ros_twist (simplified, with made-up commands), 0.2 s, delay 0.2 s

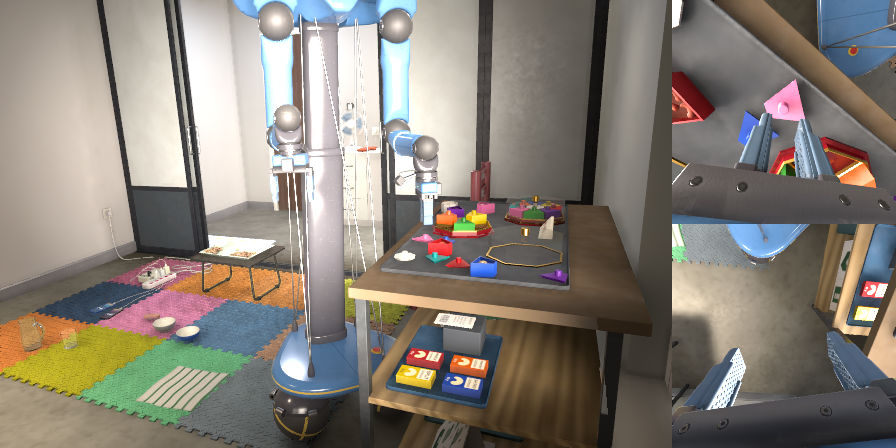R 383 -238 1005, 2 0 -100, 51 86 1, 94. L 434 173 893, 0 1 -100, -94 33 0, 28. Base. Camera 1707 -623 1268, -90 35 -25, 37 93 -5

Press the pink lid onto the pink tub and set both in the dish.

right_twist: {linear: {x: 0.000, y: 0.000, z: 0.000}, angular: {x: 0.00, y: 0.00, z: 0.00}}
right_gripper: {position: 0.094}
left_twist: {linear: {x: 0.001, y: -0.005, z: -0.004}, angular: {x: 0.00, y: 0.00, z: 0.00}}
left_gripper: {position: 0.028}
cmd_vel: {linear: {x: 0.000, y: 0.000}, angular: {z: 0.00}}
